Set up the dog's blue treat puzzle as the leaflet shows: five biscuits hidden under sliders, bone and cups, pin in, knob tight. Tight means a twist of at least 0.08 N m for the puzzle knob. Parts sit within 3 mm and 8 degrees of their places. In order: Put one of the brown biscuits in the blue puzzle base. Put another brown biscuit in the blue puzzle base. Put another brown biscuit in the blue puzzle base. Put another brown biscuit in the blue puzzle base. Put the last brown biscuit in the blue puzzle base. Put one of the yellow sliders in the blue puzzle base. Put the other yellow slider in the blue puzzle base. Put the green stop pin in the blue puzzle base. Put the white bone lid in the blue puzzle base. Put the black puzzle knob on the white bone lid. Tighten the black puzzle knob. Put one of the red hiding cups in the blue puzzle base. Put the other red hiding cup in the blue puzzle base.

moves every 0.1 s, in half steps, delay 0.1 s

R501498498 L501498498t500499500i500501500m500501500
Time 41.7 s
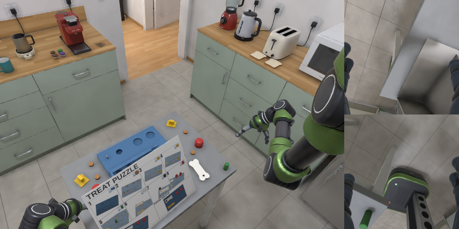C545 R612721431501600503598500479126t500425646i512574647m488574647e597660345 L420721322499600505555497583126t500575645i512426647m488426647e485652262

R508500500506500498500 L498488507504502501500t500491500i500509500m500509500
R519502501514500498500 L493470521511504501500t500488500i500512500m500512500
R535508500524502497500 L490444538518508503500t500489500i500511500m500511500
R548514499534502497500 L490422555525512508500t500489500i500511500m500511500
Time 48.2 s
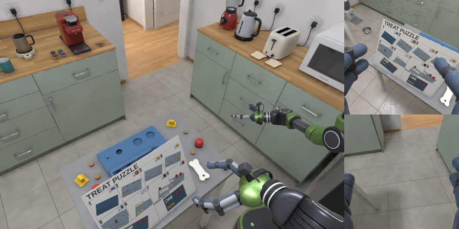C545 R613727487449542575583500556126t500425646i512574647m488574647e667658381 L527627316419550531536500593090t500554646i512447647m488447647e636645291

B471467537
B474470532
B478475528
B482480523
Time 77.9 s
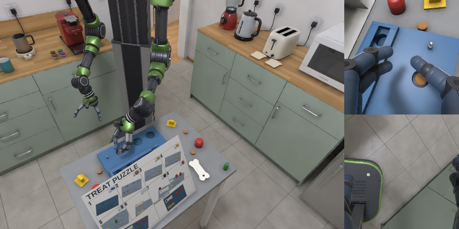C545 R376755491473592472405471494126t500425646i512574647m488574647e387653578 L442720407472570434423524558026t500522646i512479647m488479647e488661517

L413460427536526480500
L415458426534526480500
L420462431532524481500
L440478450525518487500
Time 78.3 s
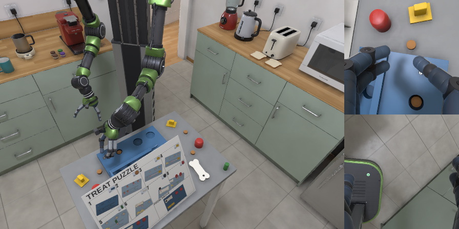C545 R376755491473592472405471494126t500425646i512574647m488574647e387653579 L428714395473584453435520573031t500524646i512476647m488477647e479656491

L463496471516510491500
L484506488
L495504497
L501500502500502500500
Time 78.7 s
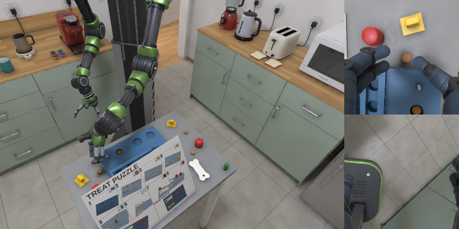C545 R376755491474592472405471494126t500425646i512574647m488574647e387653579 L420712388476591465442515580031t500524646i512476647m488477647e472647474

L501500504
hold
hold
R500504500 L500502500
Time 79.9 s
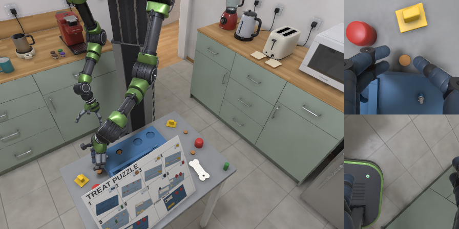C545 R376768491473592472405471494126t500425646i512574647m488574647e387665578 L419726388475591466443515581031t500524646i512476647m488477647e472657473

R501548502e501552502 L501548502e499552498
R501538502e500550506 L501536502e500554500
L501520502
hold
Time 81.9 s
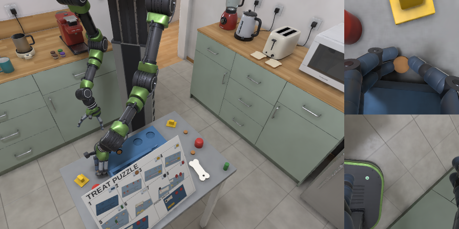C545 R376777491473592472405471494126t500425646i512574647m488574647e387676578 L419740388475591465442515580014t500517644i512488645m488484646e471668473

L503492503
L505472503500498500500
L509456502500490500500
L515448500500480500500t500497500i500498501m500507498
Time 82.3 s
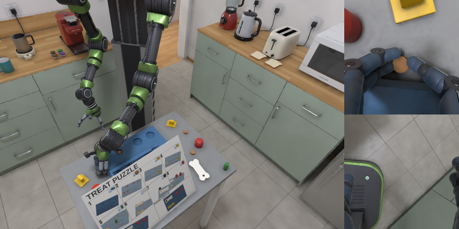C545 R376777491473592472405471494126t500425646i512574647m488574647e387676579 L420739388476591465442515580012t500515644i512490644m488483647e472668473

L521454500500468500500t500500501i500496502m500505499
L526464497500460500500
L528472496500456500500
L530476496500456500500t500496499i500501500m500506498
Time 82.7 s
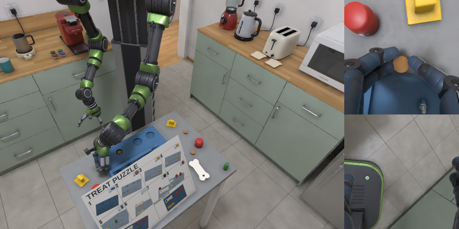C545 R376777491473592472405471494126t500425646i512574647m488574647e387676579 L423731388483591462428515568015t500517645i512487646m488483647e474672479

L531478498500456500500
L532480497500454500500
L531482498500454500500
L530484496498454501500
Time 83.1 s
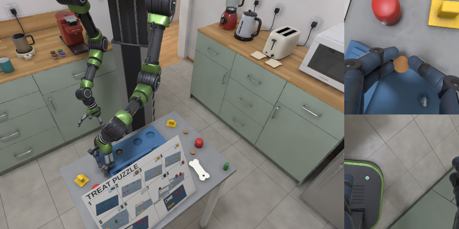C545 R376777491473592472405471494126t500425646i512574647m488574647e387676579 L428727387492591459415515550014t500517645i512488646m488483647e475674483

L530486496498456501500
L530488496498456501500
L530490496500454500500
L530494496500454500500
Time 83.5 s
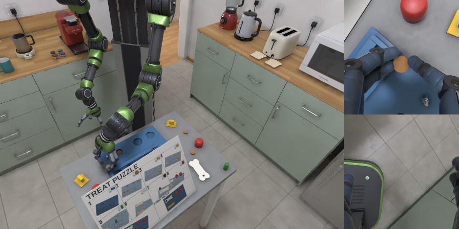C545 R376777491473592472405471494126t500425646i512574647m488574647e387676579 L433725386503591458405515526014t500517645i512488645m488483647e477676486

L530496496500454500500
L530498496498456499500
L530498496498456499500
L530500496500456500500
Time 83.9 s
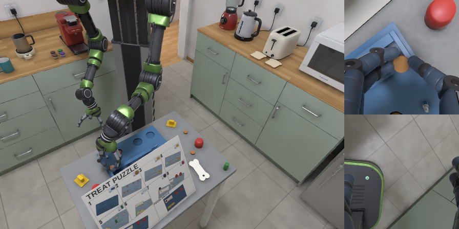C545 R376777491473592472405471494126t500425646i512574647m488574647e387676579 L439725385514591461401515499014t500517645i512488645m488483647e477676488

L530500496500456500500
L530502496500456500500
L524506497499464498500
L518516497498474499500
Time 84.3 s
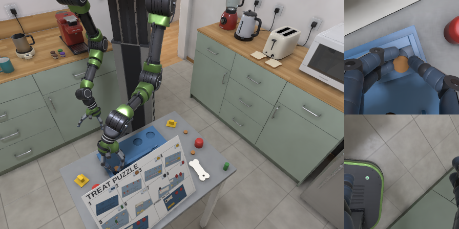C545 R376777491473592472405471494126t500425646i512574647m488574647e387676579 L444725384524591466405515474014t500517645i512488645m488483647e477677489

L510520499
hold
L502506501500498500500
hold
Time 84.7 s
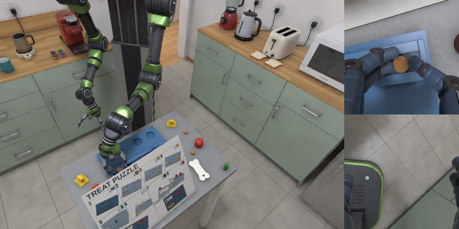C545 R376777491473592472405471494126t500425646i512574647m488574647e387676579 L446728383528591468408515463014t500517645i512488645m488483647e477677489

hold
hold
L499506504
L497514505
L497520505
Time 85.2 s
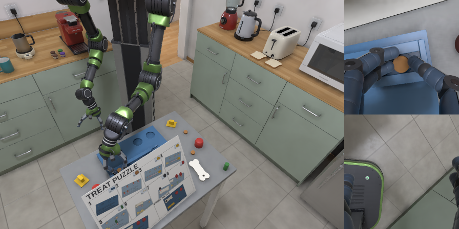C545 R376777491473592472405471494126t500425646i512574647m488574647e387676579 L446728383528591468408516463014t500517645i512488645m488483647e477677488

L499520502t500497499m500504499
Lt500499500m500501500
L501506502t500501500i500499500m500499500
Lt500502500i500497500m500498500
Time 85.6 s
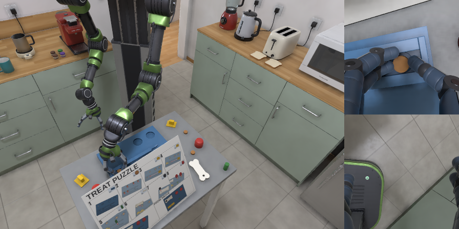C545 R376777491473592472405471494126t500425646i512574647m488574647e387676579 L446731384528591469408516463014t500517645i512488645m488483647e476677489

Lt500504500i500496500m500497500
Lt500504500i500496500m500497500
Lt500504500
Lt500504500
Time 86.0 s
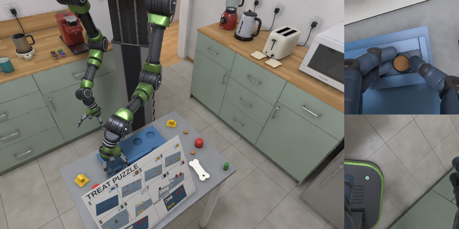C545 R376777491473592472405471494126t500425646i512574647m488574647e387676579 L446732384528591469408516463019t500519645i512485645m488480647e477677489

hold
Lt500505501
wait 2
L500484500t500506502
L500468500t500509501i500495500m500497499
L505452503t500510502i500494501
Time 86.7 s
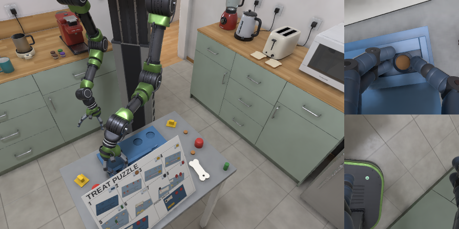C545 R376777491473592472405471494126t500425646i512574647m488574647e387676578 L446730384528591468408516463026t500524646i512483646m488478647e477677489

L517446510499502498500t500504501m500498500
L546456522499506498500t500498500i500497501
L574472535499508496500t500496499i500498500
L600490547498512494500
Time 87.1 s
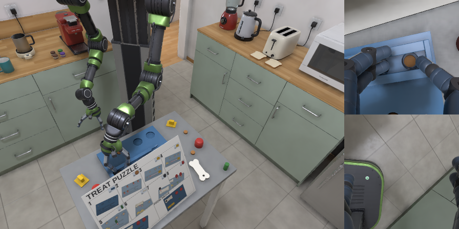C545 R376777491474592472405471494126t500425646i512574647m488574647e387676579 L450723385528590468408516465033t500527646i512478646m488476647e478677490

L613502553500512492500i500499500
L618508558500514492500
L617510561498514492500
L614510566498514492500
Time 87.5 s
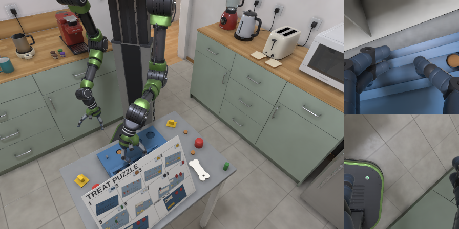C545 R376777491473592472405471494126t500425646i512574647m488574647e387676579 L469723394529589465406519472032t500525645i512477646m488476647e485681501

L611510570496514493500
L609510577496516495500
L606512582496516495500
L601510586495518495500
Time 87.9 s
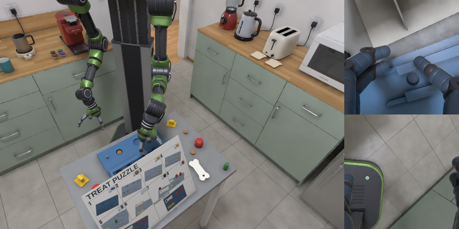C545 R376777491473592472405471494126t500425646i512574647m488574647e387676578 L488725405528587460404522480032t500525645i512477646m488476647e489684515

L598512589493518496500
L593512594491518498500
L588514600491520498500
L585514603489520499500
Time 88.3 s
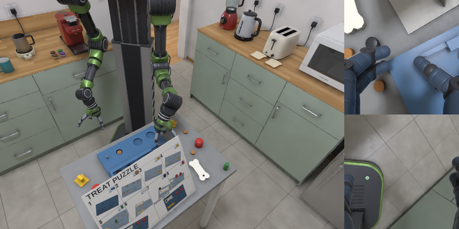C545 R376777491473592472405471494126t500425646i512574647m488574647e387676578 L505727420524585453403522490032t500525645i512477646m488476647e488684530

L580514606487520497500
L577516609483522499500
L569518613479522498500
L563518613477522498500
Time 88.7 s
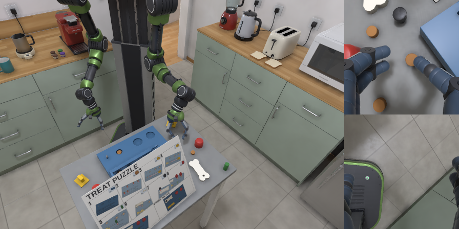C545 R376777491473592472405471494126t500425646i512574647m488574647e387676578 L518729438518581443402522500032t500525645i512477646m488476647e479682540

L555520607475520499500
L541524580481516497500
L525530551487510497500
L513524523
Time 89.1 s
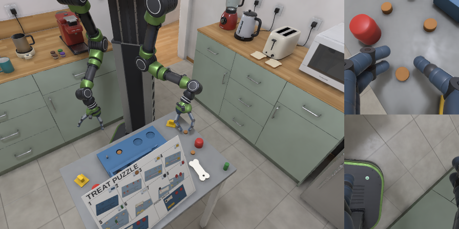C545 R376777491473592472405471494126t500425646i512574647m488574647e387676578 L527733454511572431403523508032t500525645i512477646m488476647e467680538

hold
hold
hold
hold
L498512501
